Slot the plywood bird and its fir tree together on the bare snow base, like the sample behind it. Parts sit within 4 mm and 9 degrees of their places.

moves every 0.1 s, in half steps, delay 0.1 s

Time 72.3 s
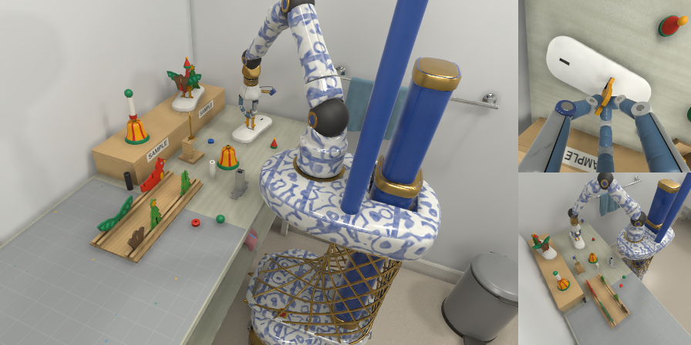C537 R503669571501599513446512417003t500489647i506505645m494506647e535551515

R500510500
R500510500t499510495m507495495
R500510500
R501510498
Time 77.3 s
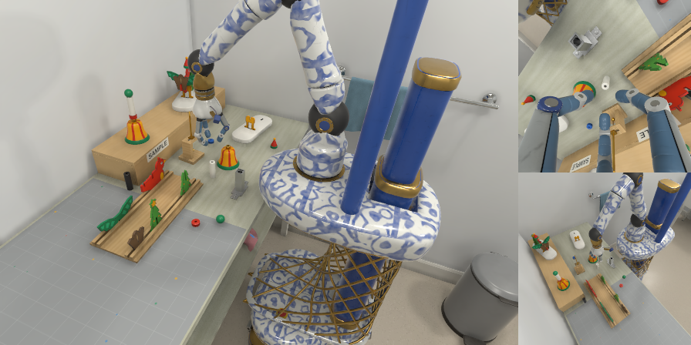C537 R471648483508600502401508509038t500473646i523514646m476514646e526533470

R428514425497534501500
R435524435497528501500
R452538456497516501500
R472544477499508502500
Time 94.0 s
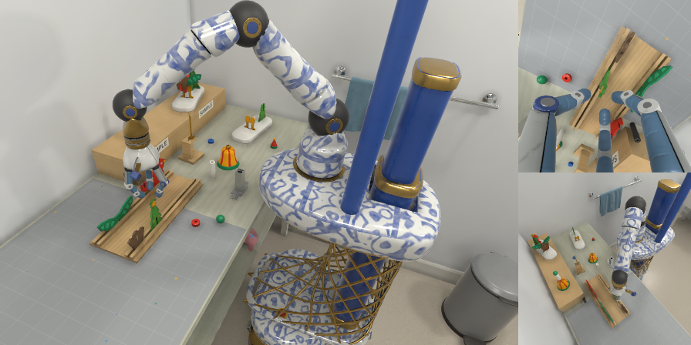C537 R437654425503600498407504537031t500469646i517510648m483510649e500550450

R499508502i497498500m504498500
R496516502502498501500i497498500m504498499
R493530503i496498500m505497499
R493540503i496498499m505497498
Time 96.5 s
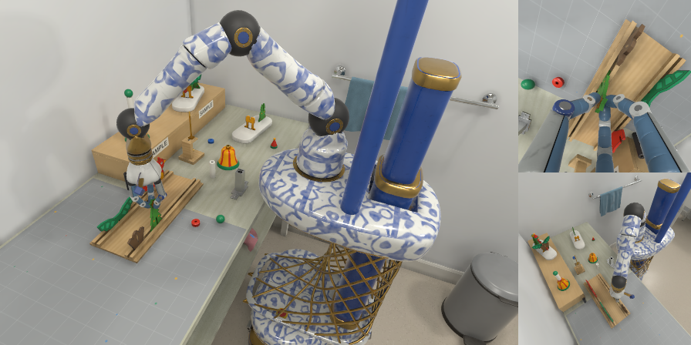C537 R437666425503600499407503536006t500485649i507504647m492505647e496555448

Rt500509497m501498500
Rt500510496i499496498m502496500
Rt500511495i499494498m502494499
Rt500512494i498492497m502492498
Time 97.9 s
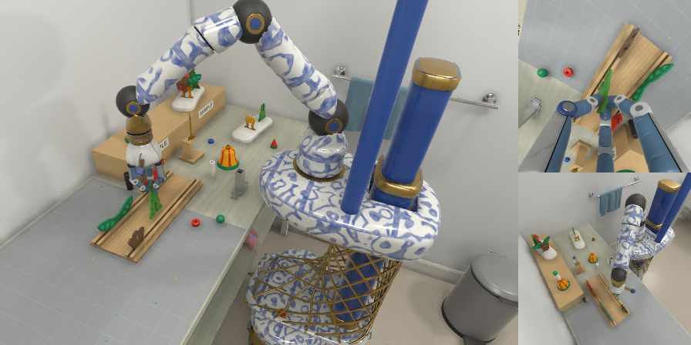C537 R438651429503600499405503531004t500489648i507506647m493506648e503547452

R542444588501476498500
R545458595500476500500
R548468597501476498500
R548476600501476498500
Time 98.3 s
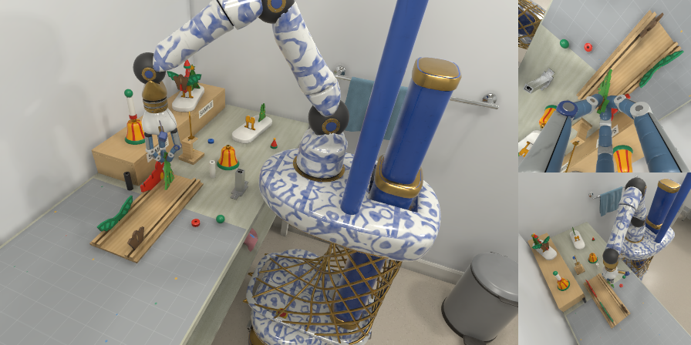C537 R447638447503600499401503514004t500489648i507506647m493506648e515537460

R548482600501476498500
R549488603501476498500
R549490603501476498500
R548490600501476498500
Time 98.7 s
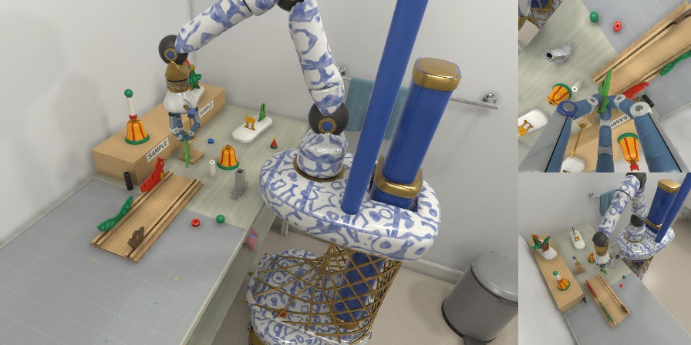C537 R457634468503600500400503497004t500489648i507506647m493506648e526532466

R548490600501476498500
R548490600501476498500
R550490601501476498500
R549488603501476498500
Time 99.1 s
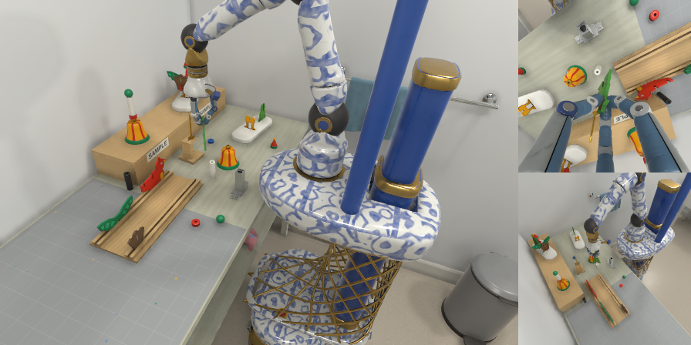C537 R467632490503600501402503479004t500489648i507506647m493506648e533530470

R547488602501476498500
R547490602501476498500
R548490600503476499500
R548490600502476501500
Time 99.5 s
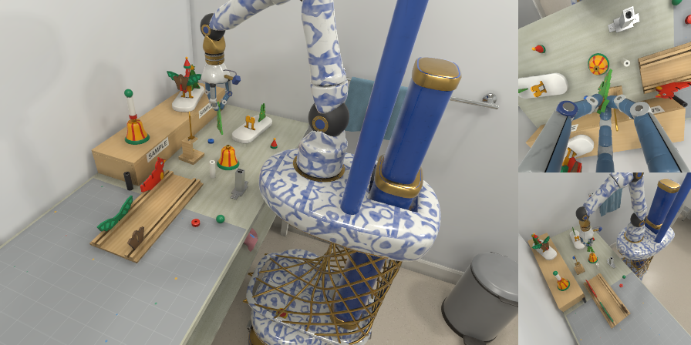C537 R477630512503600501408503462004t500489648i507506647m493506648e537530474

R548490600500476500500
R550490601501476498500
R548490600503476499500
R548490600503476499500
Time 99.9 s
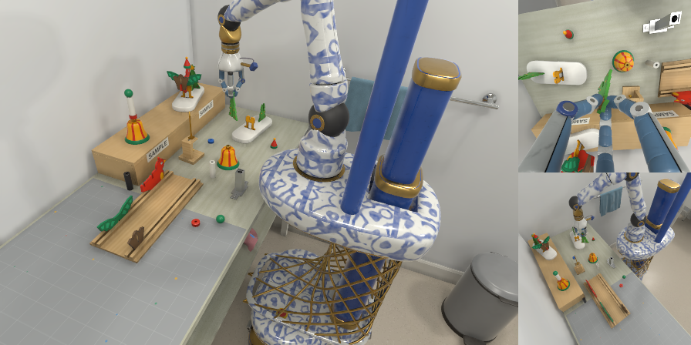C537 R487628533503600501416503446004t500489648i507506647m493506648e538531481

R548490600501476498500
R547490602501476498500
R548492600502476501500
R550496601502476501500
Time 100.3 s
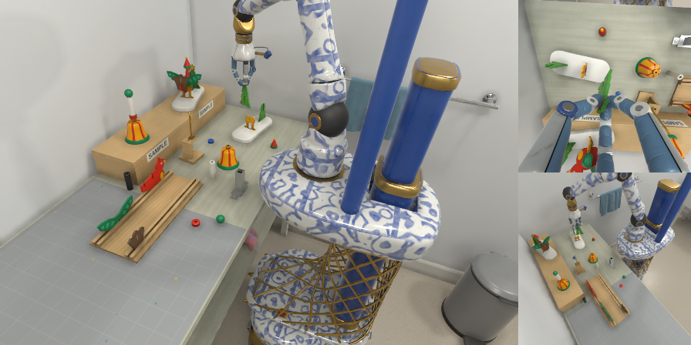C537 R497625555503600502427503432004t500489648i507506647m493506648e538534491

R550498601503478499500
R548502600501478498500
R545508598500476500500
R544522592502480501500
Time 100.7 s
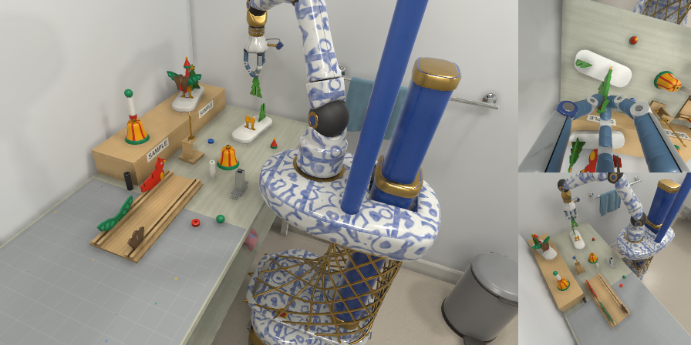C537 R508625576503600502439503421004t500489648i507506647m493506648e539541504

R539534579503484499500
R524546550
R510552521
R501540506502500501500
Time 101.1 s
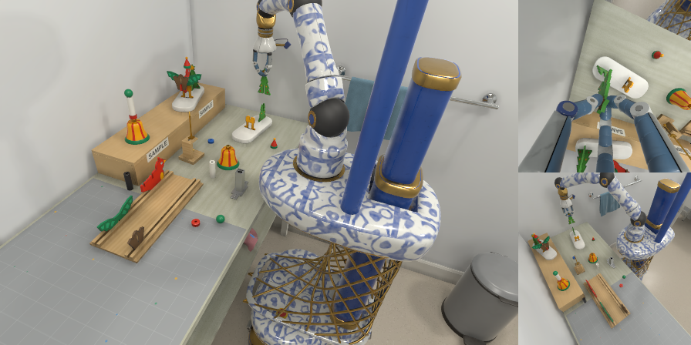C537 R516632593502600502449503414004t500489648i507506647m493506648e540551517

R500522500
R498512499
hold
hold
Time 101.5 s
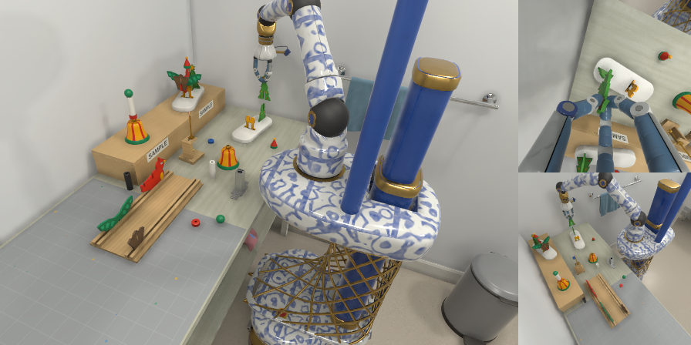C537 R516638594502600503449503414004t500489648i507506647m493506648e540552518

hold
hold
R500502500
R500504500
R503506499
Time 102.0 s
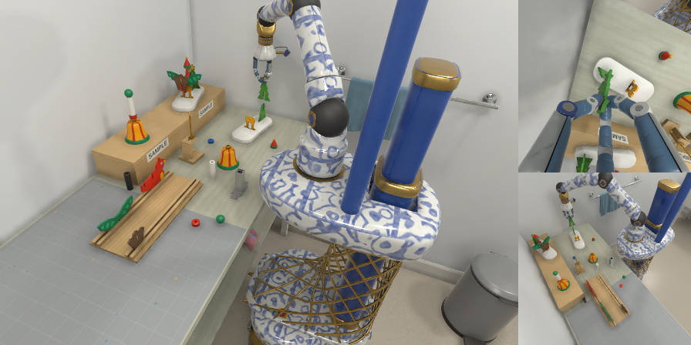C537 R516638594502600503449503414004t500489648i507506647m493506648e540552518

R503508499501498503500
R503510499499498504500
R503510499499500504500
R503510499499500504500
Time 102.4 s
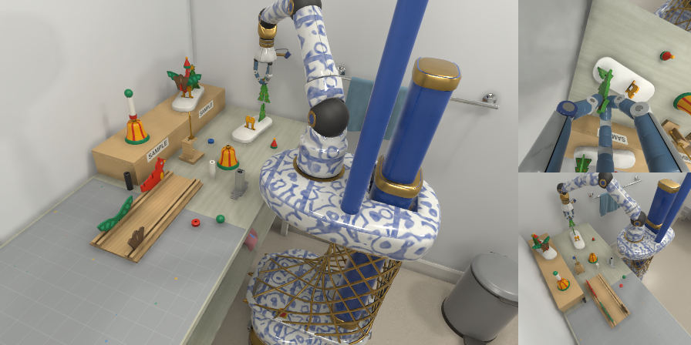C537 R516640593500600503450502414004t500489648i507506647m493506648e540552519

R502510501
R502510501
R500510500
R501510498
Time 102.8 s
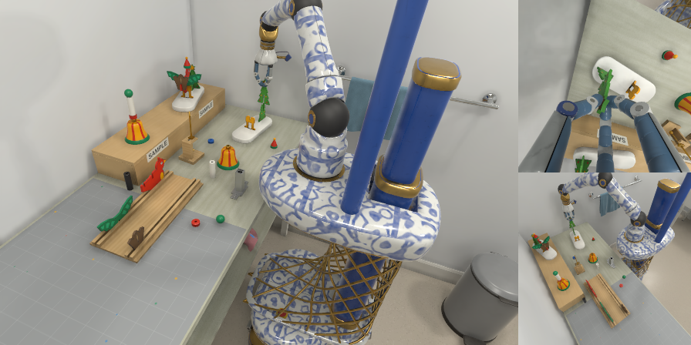C537 R516643594498600503450501414004t500489648i507506647m493506648e541553519

R500510500
R500510500
R500510500
R500510500
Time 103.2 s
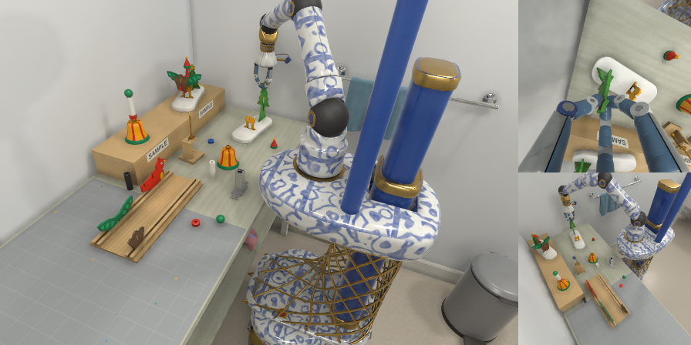C537 R516645594498600503450501414004t500489648i507506647m493506648e541554520

R500512500
R500512500
R500510500
R500510500
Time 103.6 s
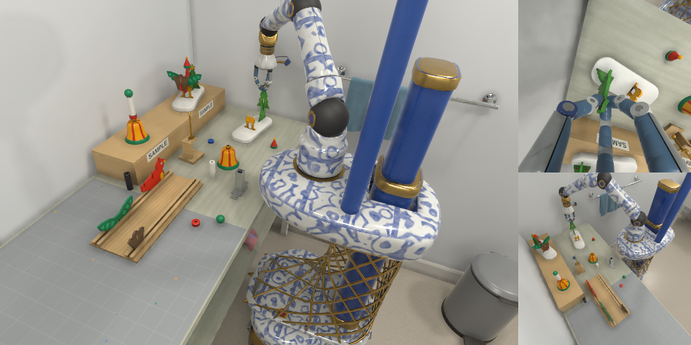C537 R516647594498600503450501414004t500489648i507506647m493506648e541554520

R501510498
R501510498
R500510500
R499510502
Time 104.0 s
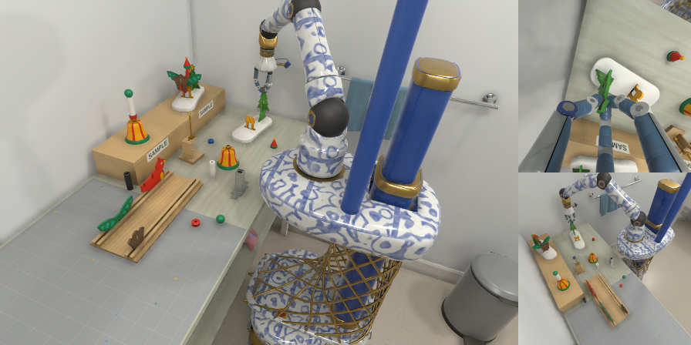C537 R516650593498600503450501414004t500489648i507506647m493506648e541555521

R500510500
R500510500
R500510500
R500510500
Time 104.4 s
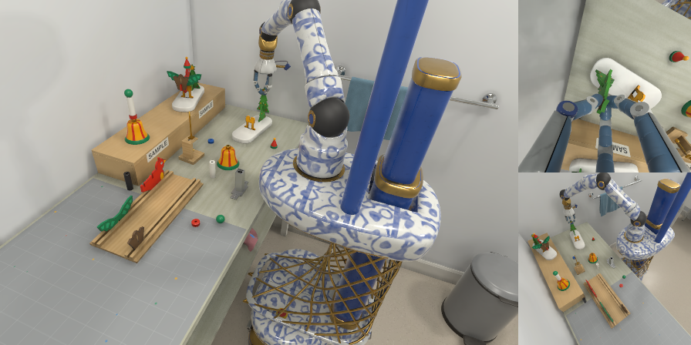C537 R516652594498600503450501414004t500489648i507506647m493506648e541556522

R500510500
R500510500
R500510500
R500510500
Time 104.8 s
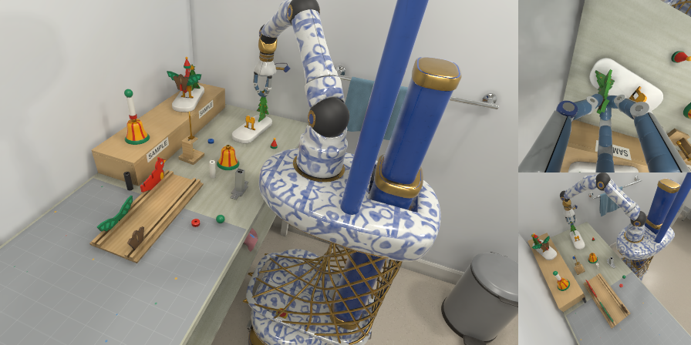C537 R516654594498600503450501414004t500489648i507506647m493506648e540557522

R500510500
R501512498
R501512498
R500510500
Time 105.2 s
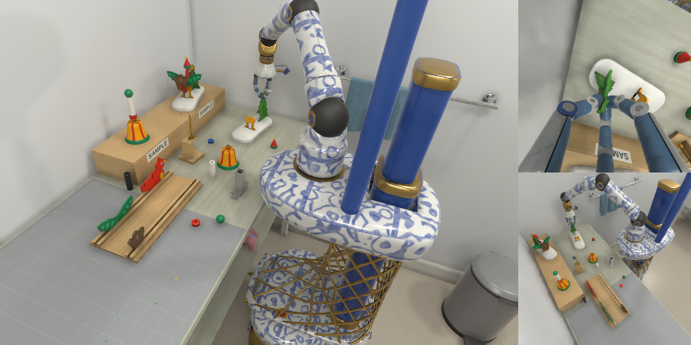C537 R516657593498600503450501414004t500489648i507506647m493506648e540558523

R500510500
R500510500
R500510500
R498510499
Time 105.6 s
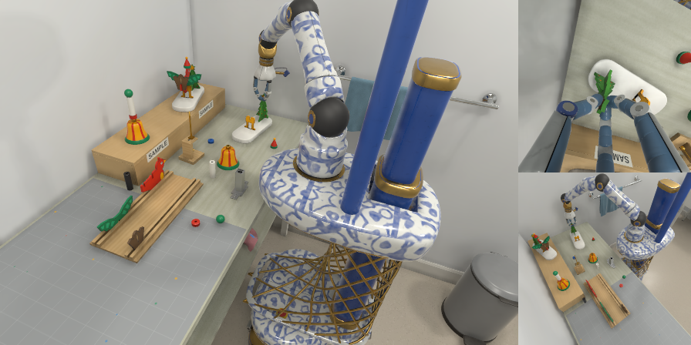C537 R516659594498600503450501414004t500489648i507506647m493506648e540558524

R498510499
R500510500
R500510500
R500510500
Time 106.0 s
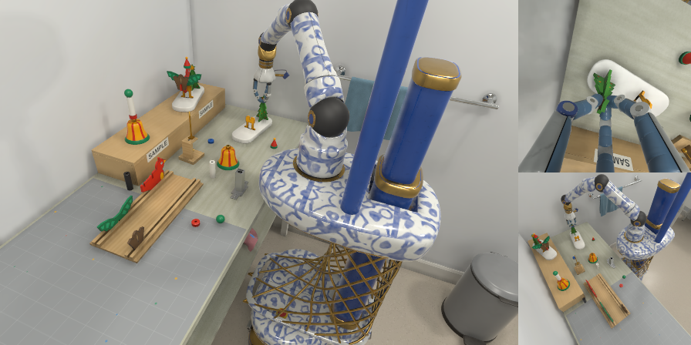C537 R516661593498600503450501414004t500489648i507506647m493506648e540559524

R500508500
R500506500
hold
hold
Rt500502499i499496499m501496499
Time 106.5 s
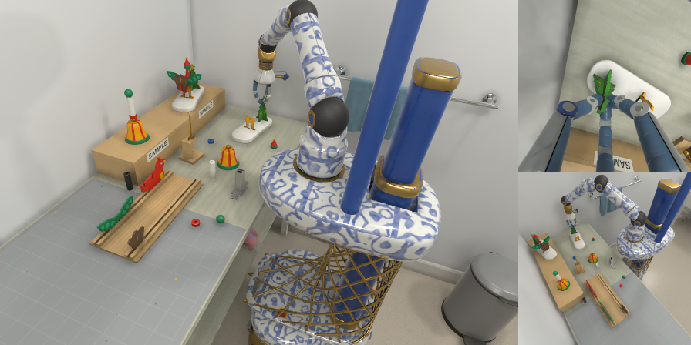C537 R516663594498600503450501414004t500489648i507506647m493506648e540560525

Rt500499500i499500500m501500500
Ri501501500m499501500
Rt500499500i502501500m498501500
Ri503501500m497501500
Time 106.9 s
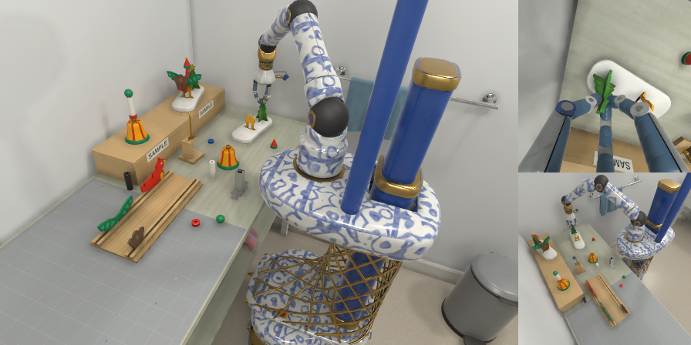C537 R516663593498600503450501414006t500487649i507506647m493506648e540560525

Rt500498500i503501500m497501500
Rt500493499i507503500m492503500
Rt500493498i508503500m492503499
Rt500495498
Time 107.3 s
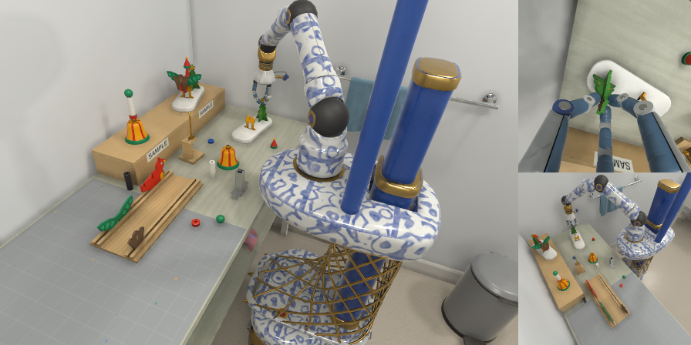C537 R516663593498600503450501414015t500482648i512508647m488508648e540560525

Rt500499499
hold
hold
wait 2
R500486500t500495500i505502500m495502500
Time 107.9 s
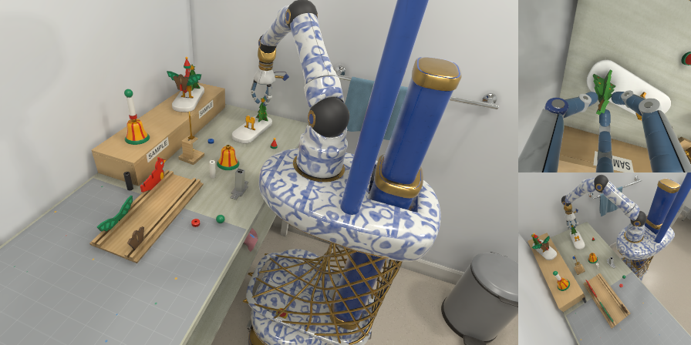C537 R516663593498600503450501414024t500480647i517510647m483510647e540560525

R500468500t500493500i506503500m493503500
R497440493502502501500m494503500
R488420485502506501500
R471418461500514500500
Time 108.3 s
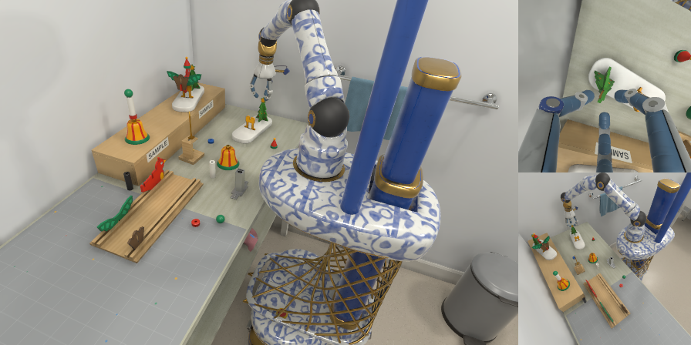C537 R516654593498600504449502414037t500473647i523513647m477513647e540557523

R455428438501522498500
R441444422503526499500
R434458415503528499500
R432472411503530499500
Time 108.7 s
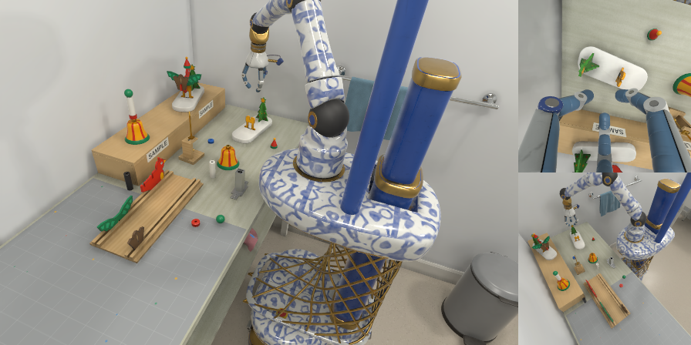C537 R506640579499600506436504424038t500473647i523513647m476513647e538546510

R432480408500530500500
R430486407500528500500
R429490409501528498500
R429492409503530499500
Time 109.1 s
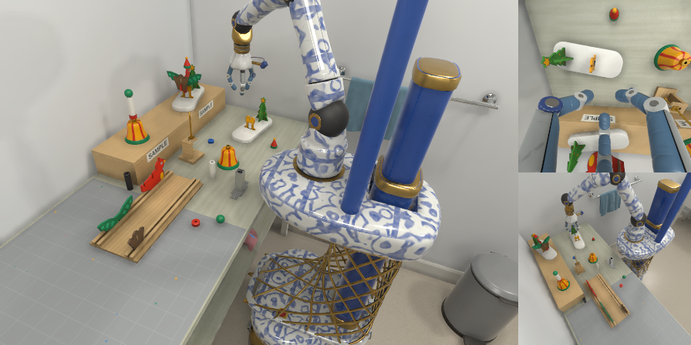C537 R491636560500600508421505439038t500473647i523513647m476513647e533538496

R429492409502530501500
R430492407502530501500
R432492408503530499500
R430492407503530499500
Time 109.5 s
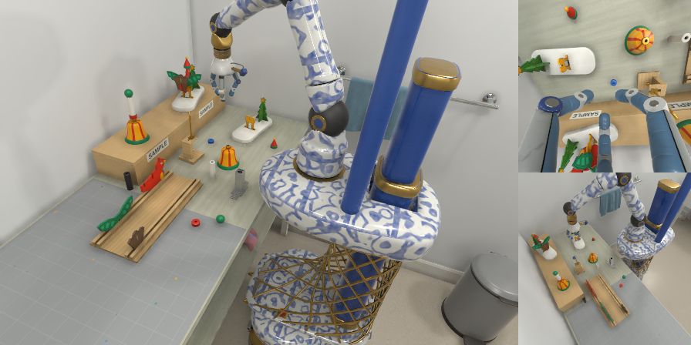C537 R476634540503599510409507459038t500473647i523513647m476513647e529536486

R429492409502530501500
R430494410502530501500
R432494408501528498500
R430494407501528498500
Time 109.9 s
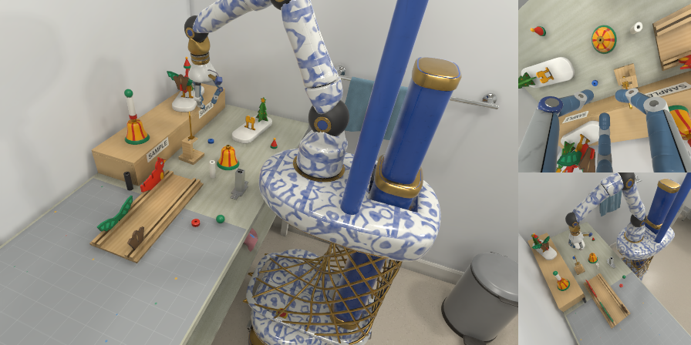C537 R462633520505599512402508480038t500473647i523513647m476513647e523536478

R429494409502530501500
R429496409502530501500
R432500408503530499500
R432506408503530499500
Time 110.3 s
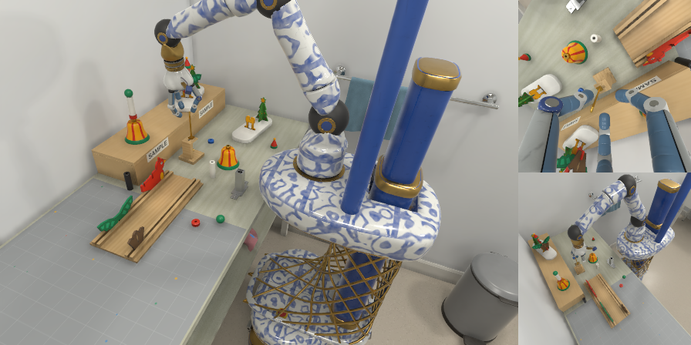C537 R449632503508599512400508498038t500473647i523513647m476513647e515539472

R430514410502530501500
R434528412502528501500
R438542417504528501500
R448560431504526501500
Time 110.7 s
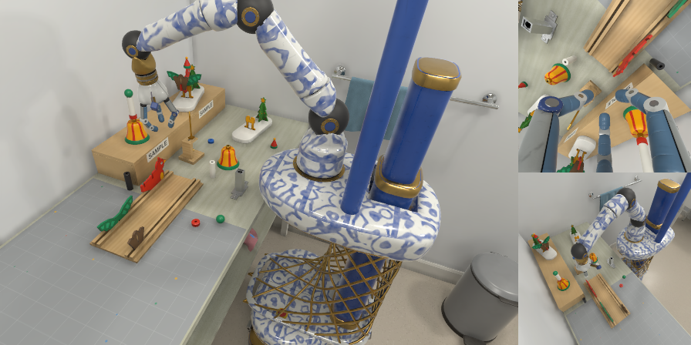C537 R433636481512599512403509523038t500473647i523513647m476513647e503546465

R460574449502522501500
R477574473501514503500
R491564489499508502500
R498544496499502502500
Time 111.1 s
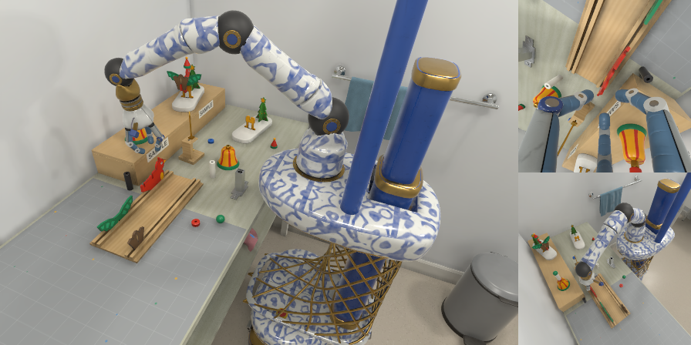C537 R426651472514598512407508537038t500473647i523513647m476513647e492557460

R500526500
R500512500
R502504501
hold
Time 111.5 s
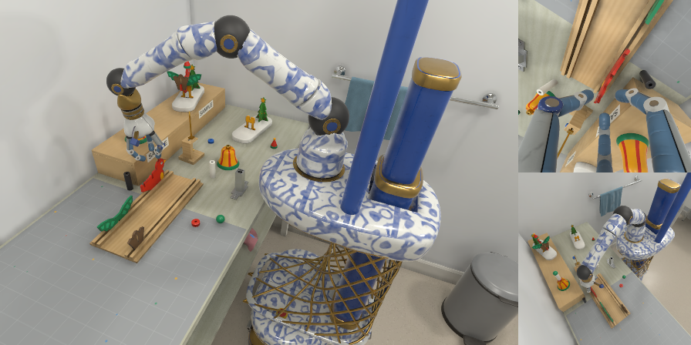C537 R425656471513598512407508537038t500473647i523513647m476513647e490560460

hold
hold
R500506500t500505500i495497500m505497500
R500516500
R500532500t500505500i495497500m505497500
